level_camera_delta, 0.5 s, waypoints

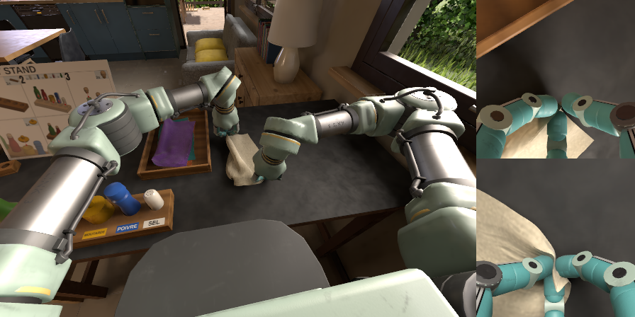R 83 465 338, -3 96 27, 13 27 -95, 1, tips 0 -10 143, 7 3 142, -7 3 142. L -46 441 530, -3 94 33, -17 -33 93, 5, tips 0 15 147, 8 -3 146, -8 -3 146. Base. Head -10 48. Camera 478, 0 75 66, 100 0 0

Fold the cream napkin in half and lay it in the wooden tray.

R501499497500500500503t500515492i481491487m518491488 L500500500500500500495t500499500i496500499m503501499 B500500500 E500500
